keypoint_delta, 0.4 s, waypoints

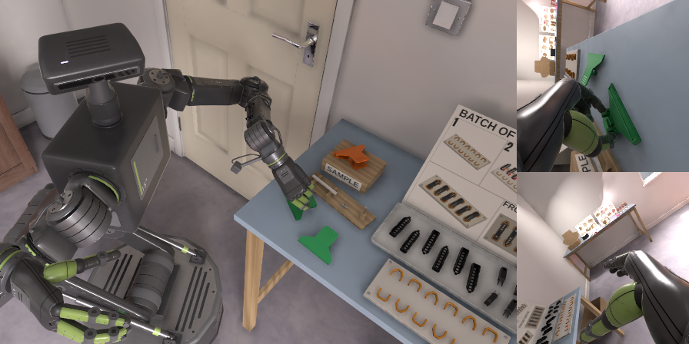R -179 556 279, 91 27 30, 33 -6 -94, 96, tips 15 -12 123, 21 106 124, 4 106 125, -13 107 122, -28 104 102. L 165 873 712, 55 82 18, -31 0 95, 21, tips 14 -22 124, 15 -72 125, 6 -43 68, -10 -41 59, -22 -40 54. Base. Camera 892, 3 73 68, 100 -5 0

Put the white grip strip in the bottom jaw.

R501500500500500501500500501 L501485501490501526508500473t501524500i500476500m500500506r500501506l500500505 B500500500
